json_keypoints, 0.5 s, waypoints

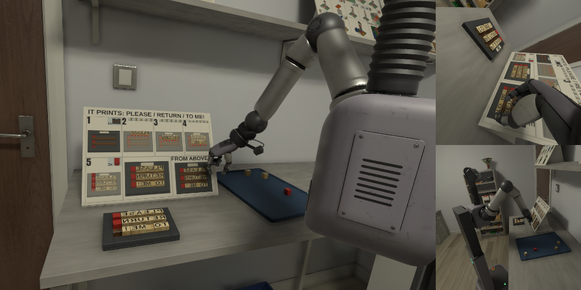R 447 -265 101, 14 -18 -97, 79 62 0, 16, tips 13 19 105, 13 59 105, 6 36 62, -8 34 55. Base. Camera 74 439 379, 46 -86 -23, -86 -49 10
{"arm": {"points": [429.8, -244.1, 218.4, 432.8, -276.1, 101.4, 460.9, -254.2, 101.6], "thumb": [12.5, 19.5, 104.7], "index": [12.5, 59.0, 105.3], "middle": [5.6, 36.4, 61.9], "ring": [-8.5, 33.8, 55.5]}, "base": [0.0, 0.0, 0.000]}

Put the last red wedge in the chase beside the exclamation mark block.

{"arm": {"points": [357.8, -371.9, 215.3, 338.3, -393.8, 97.6, 374.0, -396.3, 97.6], "thumb": [12.2, 19.4, 104.7], "index": [12.8, 59.1, 105.2], "middle": [5.6, 37.0, 61.5], "ring": [-8.5, 33.9, 54.9]}, "base": [0.0, 0.1, 0.000]}
